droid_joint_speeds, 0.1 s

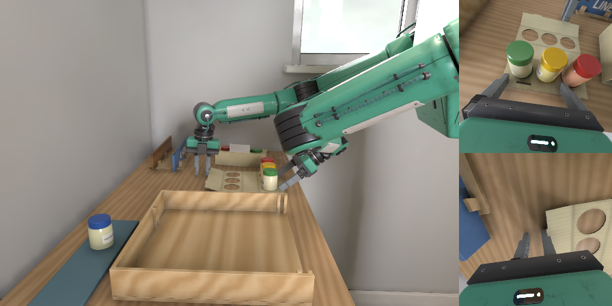R joints 62 19 -67 53 -120 81 107, 753 -190 16, 6 0 -100, -97 -25 -6, 26. L joints 60 -16 -111 81 19 -102 121, 474 -184 18, 74 19 -64, 25 -97 0, 110. Torso joints 740. Base. Camera 353 816 390, 27 -92 -27, -96 -29 1

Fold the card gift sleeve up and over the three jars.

[-0.09, 0.40, 0.06, 0.84, -0.14, -0.11, 0.37, 0.76, 0.00, 0.01, 0.00, 0.01, 0.00, 0.00, 0.00, 0.00, 0.000, 0.000, 0.000, 0.00]
